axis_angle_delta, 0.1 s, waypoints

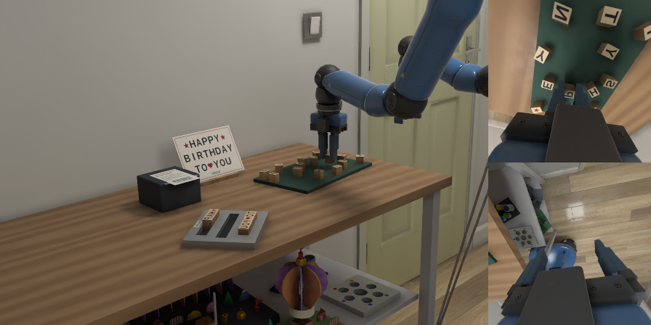R 550 -291 97, 0 0 -100, 0 -100 0, 94. L 563 85 47, 0 0 -100, 98 21 0, 21. Base. Camera -536 1363 505, 73 -63 -27, -66 -75 -4

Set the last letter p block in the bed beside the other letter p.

right position: 0.0 0.0 0.1
left position: -0.1 0.3 2.0; rotation: -0.22 0.30 0.93 0.9; gripper: 0.0
base: 0.0 0.0 0.0
